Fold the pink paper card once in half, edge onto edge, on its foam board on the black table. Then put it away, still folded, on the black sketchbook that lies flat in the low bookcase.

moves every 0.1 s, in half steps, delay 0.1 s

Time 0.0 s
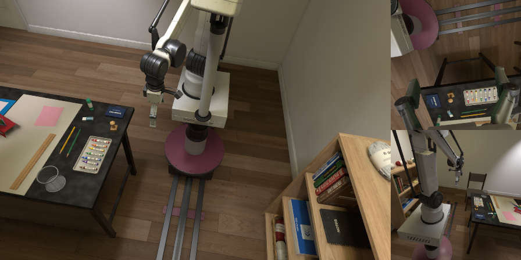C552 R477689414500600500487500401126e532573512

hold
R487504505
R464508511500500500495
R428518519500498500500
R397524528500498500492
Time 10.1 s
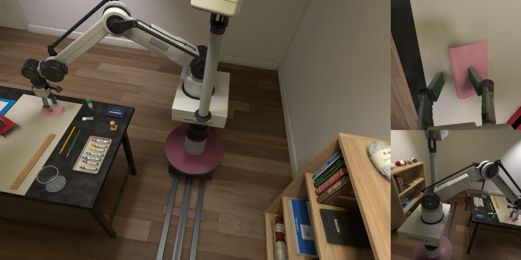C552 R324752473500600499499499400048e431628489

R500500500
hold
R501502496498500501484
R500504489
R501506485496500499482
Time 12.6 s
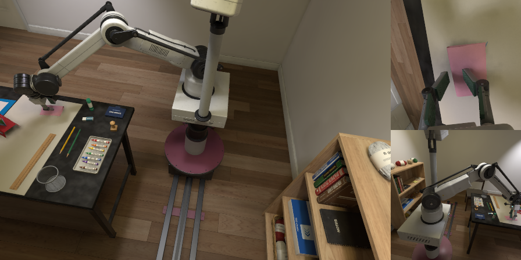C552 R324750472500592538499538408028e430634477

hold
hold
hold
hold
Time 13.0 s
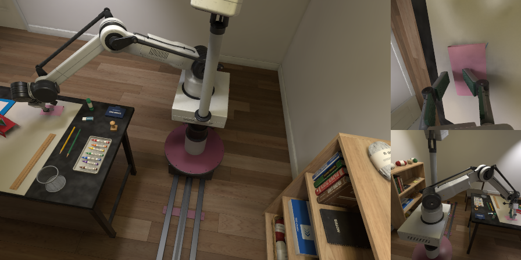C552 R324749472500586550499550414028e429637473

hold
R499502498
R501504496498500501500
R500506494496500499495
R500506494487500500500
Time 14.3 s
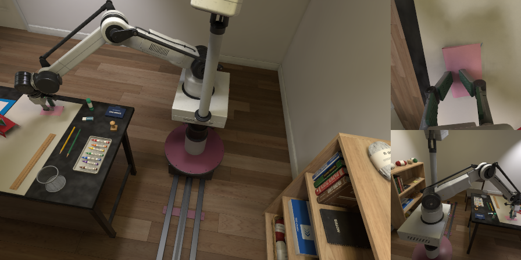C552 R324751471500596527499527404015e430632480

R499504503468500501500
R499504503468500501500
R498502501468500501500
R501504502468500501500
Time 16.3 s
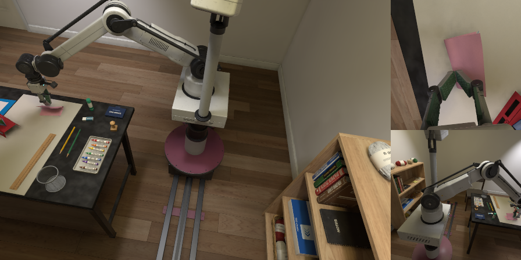C552 R320746473500600495498495400002e430628490

R477540502
R492542501
R498540501
hold
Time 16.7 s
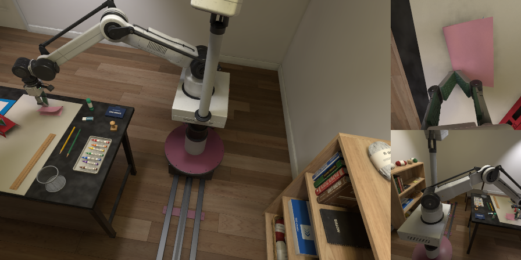C552 R315752474500600500498500400000e427635489

R500510500
R500492500
R502474499
R519458500
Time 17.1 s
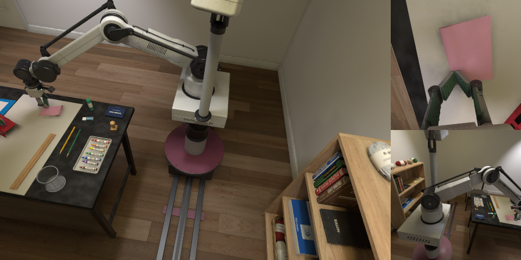C552 R315753474500600500498500400000e426636489

R540450499
R571464498
R590480497
R593500499
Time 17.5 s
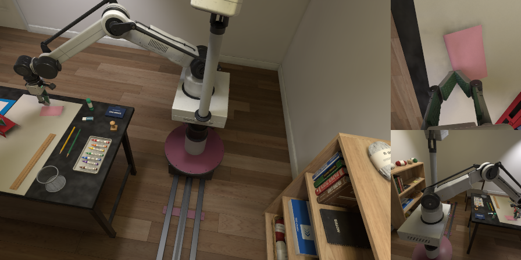C552 R318748474500600500498500400000e430629489

R578516498
R551532499
R527540499
R511542500
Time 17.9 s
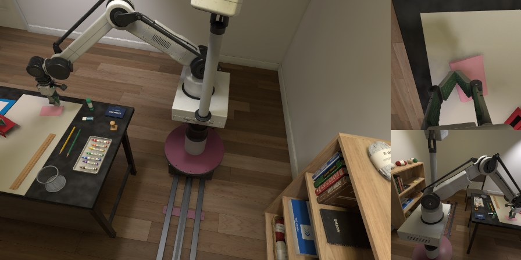C552 R332748474499600500498500400000e436620489

R502540499
R500526500
R500510500
R500492500
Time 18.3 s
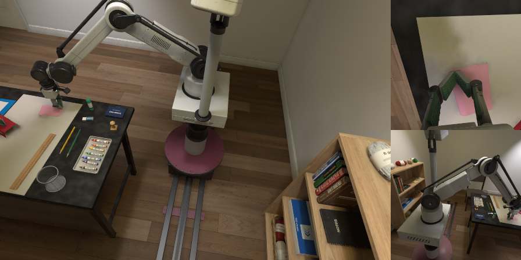C552 R334753474500600500498500400000e434622489

R500472500
R496454495
R493444492500500500510
R488458485
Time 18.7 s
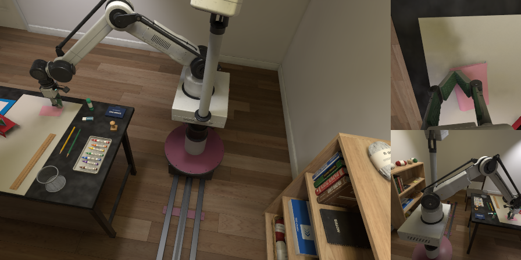C552 R334750474500600500498500400000e435620489

R486474484500500500533
R483490481
R483498481500500500540
R485506482500500500540
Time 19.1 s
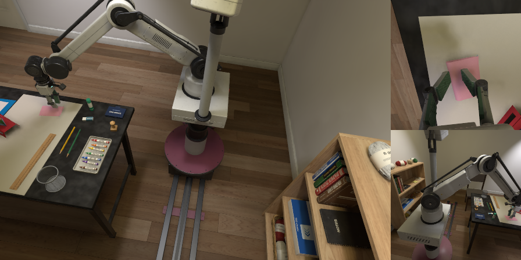C552 R332745471500600500498500400030e437619488

R486508484500500500540
R490506489500500500537
hold
hold
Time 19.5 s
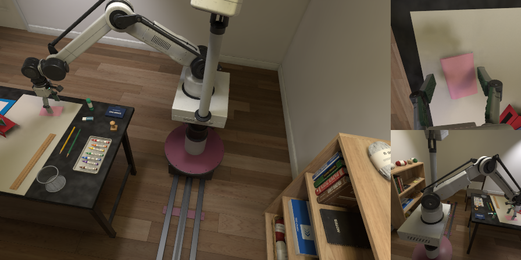C552 R330746469500600500498500400080e435621487

hold
R482498504498496501460
R465498510498494501460
R445500519500494500460
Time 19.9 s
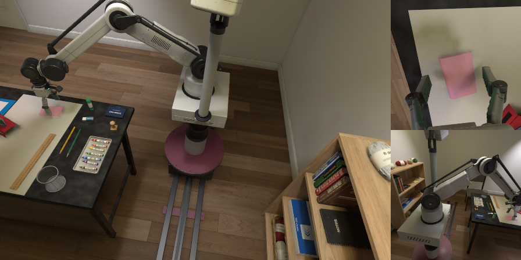C552 R329746468500600500499500400092e435622487

R439504526500496500460
R447512523500498500460
R459520517501500502460
R476532509501500502461
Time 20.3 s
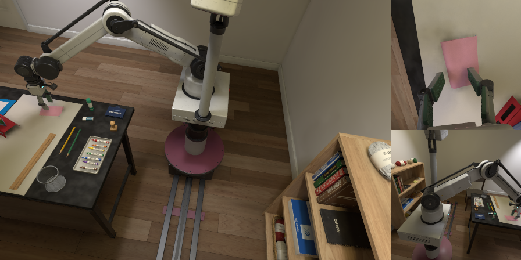C552 R320746471501600500501500400039e431628488

R488540502
R496544501
R498540501
R500526500
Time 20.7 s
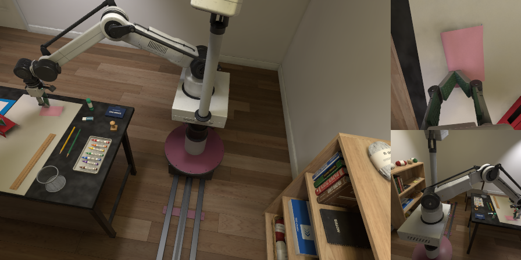C552 R317752473500600500501500400000e428634489

R500510500
R500492500
R504474501
R522458501
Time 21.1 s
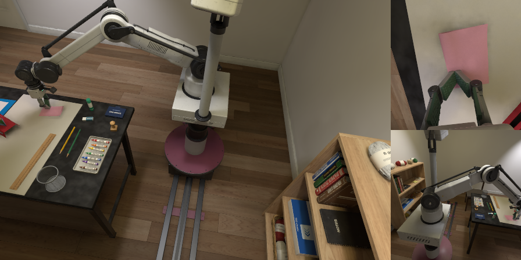C552 R317753473500600500501500400000e427634488

R545452501
R561472499
R568498499
R551522499
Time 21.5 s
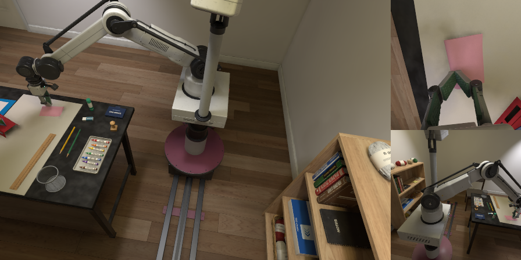C552 R322747473499600500501500400000e431627489

R528538501
R511542500
R503540501
R500526500
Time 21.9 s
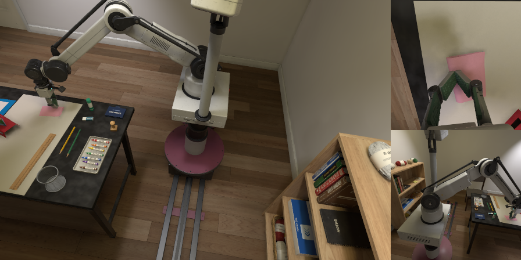C552 R328752473499600500501500400000e433624489

R500510500
R500492500
R500472500
R499454496
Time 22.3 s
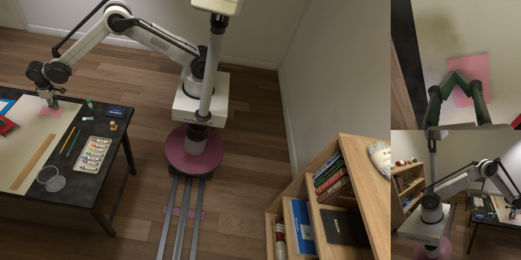C552 R329753473500600500501500400000e432625488

R499444492500500500510
R499458485
R500474483500500500533
R501490480
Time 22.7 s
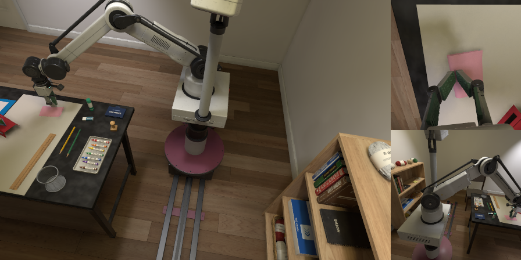C552 R329746472500600500501500400010e435622488

R501498480500500500540
R501504480500500500540
R500506483500500500540
R500506487500500500540
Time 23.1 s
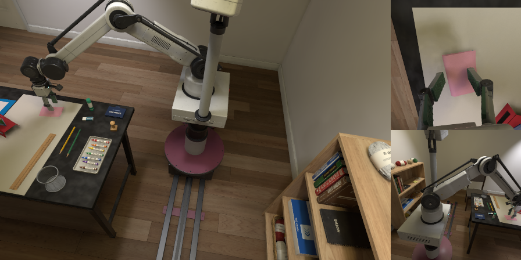C552 R329745469500600500501500400052e435621487

R500504494500500500530
hold
hold
hold
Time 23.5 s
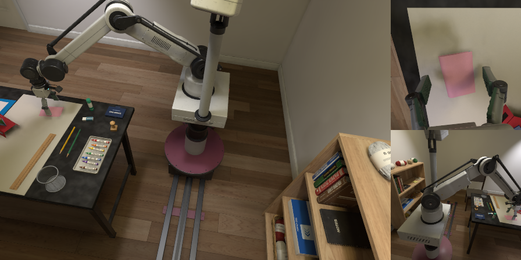C552 R329746467500600500501500400095e435622486

R476498504500502500460
R451498511500502500460
R423500521500502500460
R412504527500500500460
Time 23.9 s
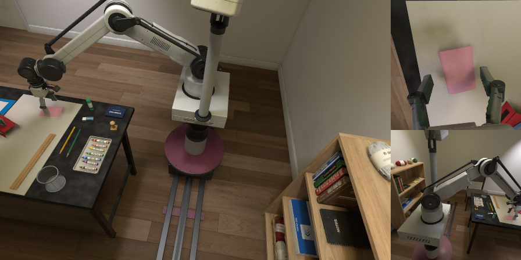C552 R324746468500600500500500400082e434624486

R424512525500500500460
R447522519500500500460
R472532510498500501460
R489540504499500503467
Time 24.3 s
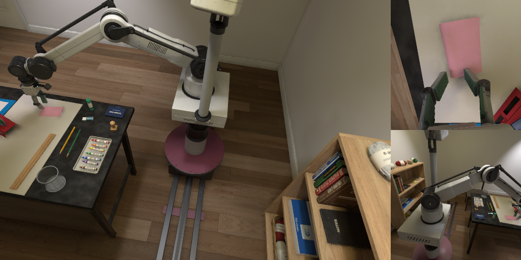C552 R313747472501600500500500400026e427634488

R496544501
R500540500
hold
R500510500
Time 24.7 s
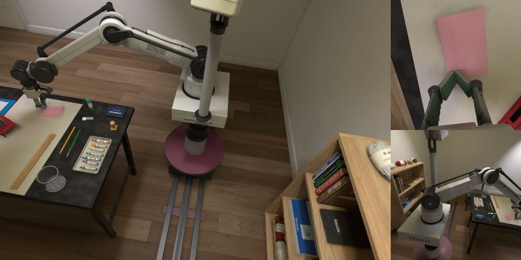C552 R312753472500600500500500400000e425639488

R500490500
R502468499
R513452495
R526442491500500500510
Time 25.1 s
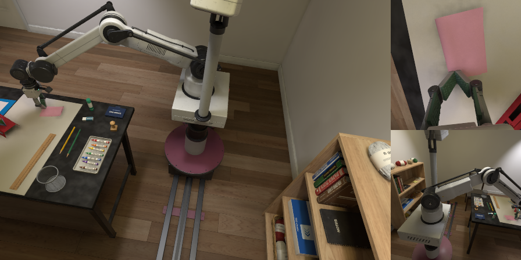C552 R312751472500600500500500400000e426638488

R541458485
R551474482500500500533
R559490481
R559500481499500498540
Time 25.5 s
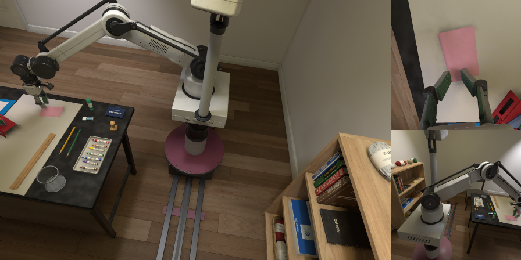C552 R319745470499600500501500400028e430630488

R557506482499500498540
R551508482501500497540
R536508487502500499540
R519504493500500500530
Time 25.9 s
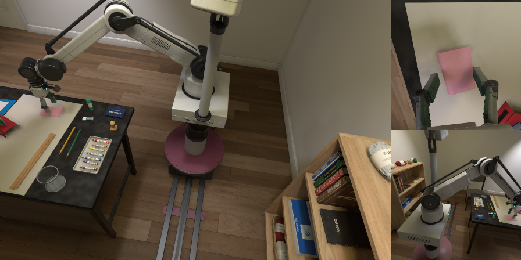C552 R328745467500600500500500400073e434623486

hold
hold
hold
R497500499501500510500
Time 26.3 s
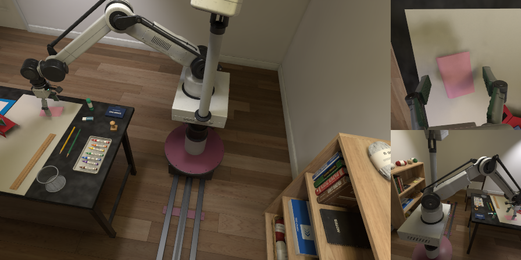C552 R329746466500600500500500400096e435622486

R494500500501500521500
R491502499499498534500
R487502500500498540500
R485504501499498545500
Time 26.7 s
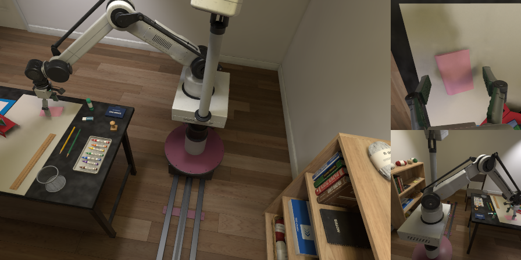C552 R328746466488599500501500400096e437619486

R487504500500498547500
R487506500499498549500
R488508502499498549500
R487512500499498549500
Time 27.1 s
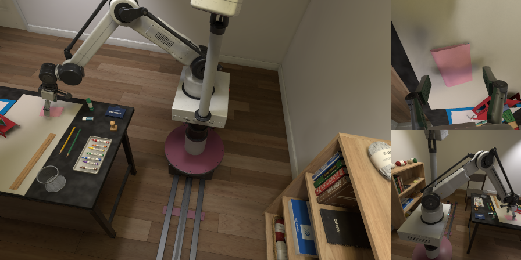C552 R326747466464593499502500400096e441614486

R487516500500498547497
R489520500501498538500
R494522500499498528495
R496522499
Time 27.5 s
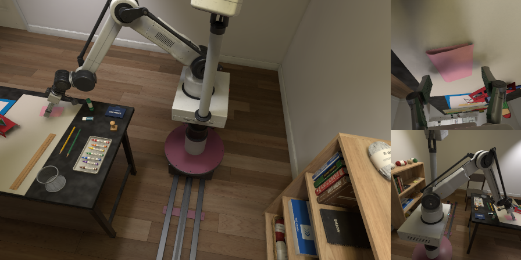C552 R324750466442582498503500400090e442613485

R498520501498500507492
R500516500
R500510500500500500487
hold
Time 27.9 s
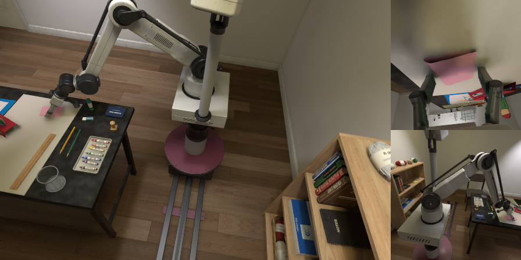C552 R324752467438579498504500400080e440616484

R499504498500500500484
hold
R497504499
hold
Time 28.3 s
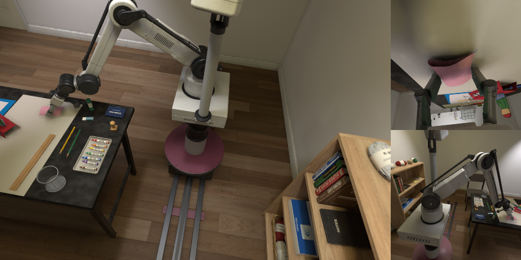C552 R324752466438578498504500400060e440616484

R496502499499500498500
hold
hold
hold
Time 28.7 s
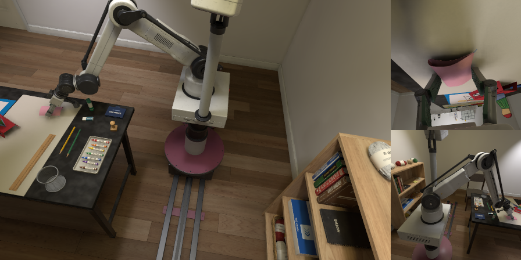C552 R323752466438579498504500400060e440616484

R500488500
R502470499
R512436498
R525406498
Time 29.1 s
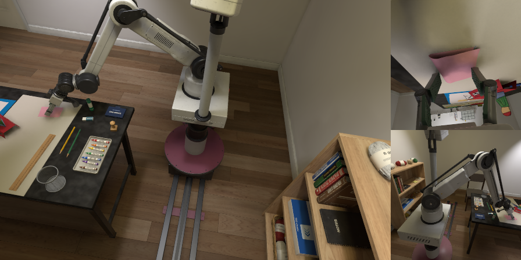C552 R323750466439579498504500400060e441615485

R543390495
R561388493
R580400491500498500500
R594412490
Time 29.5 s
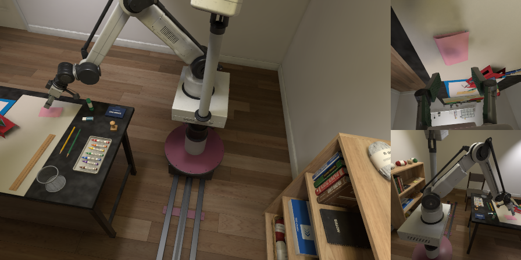C552 R330733466439579498504500400060e451603486

R607426490
R617438488501498502500
R622450486
R622460486500498500500
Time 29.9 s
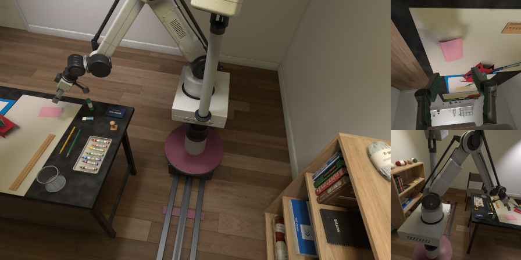C552 R347721464438579497505500400060e467590487

R610470488
R594480490499498498500
R562488495500498500500
hold
